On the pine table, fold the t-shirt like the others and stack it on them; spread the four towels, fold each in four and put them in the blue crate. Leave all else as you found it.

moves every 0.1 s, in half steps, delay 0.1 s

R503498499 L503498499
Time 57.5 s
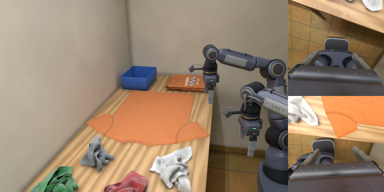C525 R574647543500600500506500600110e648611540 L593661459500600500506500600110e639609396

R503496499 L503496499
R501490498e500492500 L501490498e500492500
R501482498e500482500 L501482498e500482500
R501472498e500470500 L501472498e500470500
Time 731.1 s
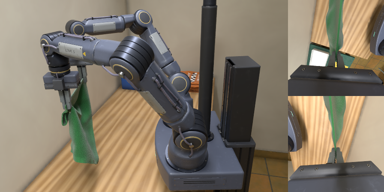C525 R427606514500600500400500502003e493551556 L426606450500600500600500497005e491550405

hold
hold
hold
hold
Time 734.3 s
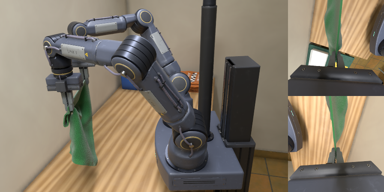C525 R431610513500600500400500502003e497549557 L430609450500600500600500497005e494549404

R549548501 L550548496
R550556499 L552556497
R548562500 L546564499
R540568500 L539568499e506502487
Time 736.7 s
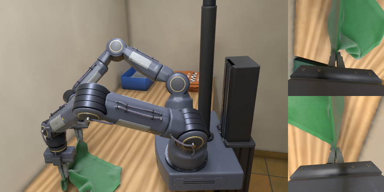C525 R409686514501600500400501502003e461584552 L407686451500600500600500498005e458584410

R477532499 L477532499
R488526500 L487526501
R496512500 L496512500
R499502502 L500504500
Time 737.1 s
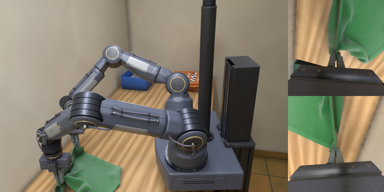C525 R405692514500600500400500502003e458589551 L404692451500600500600500498005e456589411

hold
hold
hold
L503498499500500500510
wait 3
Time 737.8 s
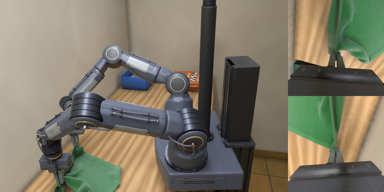C525 R405692514500600500400500502003e459589551 L404692451500600500600500498013e456589411

L502498501500500500497
hold
hold
L502498501500500500496
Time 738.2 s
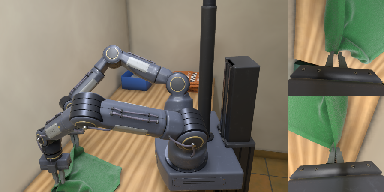C525 R405692514500600500400500502003e459589551 L404692451500600500600500498015e456589411

L503498499500500500509
Le499508494
hold
hold
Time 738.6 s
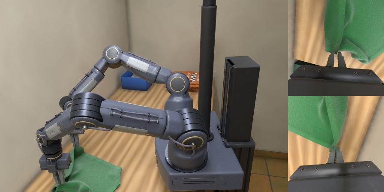C525 R405692514500600500400500502003e459589551 L404692451500600500600500498011e456590411

hold
hold
L499500502500500500504
L496500502500500500510
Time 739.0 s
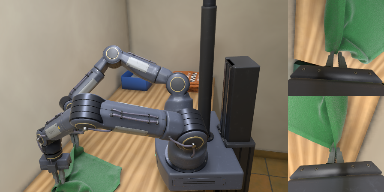C525 R405692514500600500400500502003e459589551 L404692451500600500600500498018e456590411

L494498506
L495498508500500500506
L496500509
L498500511
